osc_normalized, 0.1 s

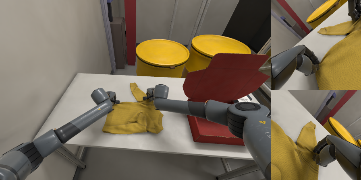R 674 -28 17, 1 1 -100, 96 28 1, 0, tips 17 43 121, 25 58 123, 6 59 123, -13 56 121. L 612 222 16, 0 -1 -100, -100 -3 0, 0, tips 18 -43 121, 24 -58 124, 6 -56 124, -13 -54 121. Base. Head 7 46. Camera 129 9 669, 69 8 -72, 12 -99 0

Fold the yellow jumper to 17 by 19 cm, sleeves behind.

[-0.002, -0.005, 0.033, 0.001, -0.013, -0.005, 1.00, 0.000, 0.000, 0.000, 0.000, 0.000, 0.000, 0.000, 0.000, 0.000, 0.000, 0.000, 0.000, -0.001, 0.002, 0.017, 0.002, -0.025, 0.000, 1.00, 0.000, 0.000, 0.000, 0.000, 0.000, 0.000, 0.000, 0.000, 0.000, 0.000, 0.000, 0.000, 0.000, 0.000, 0.000, 0.000, 0.000]
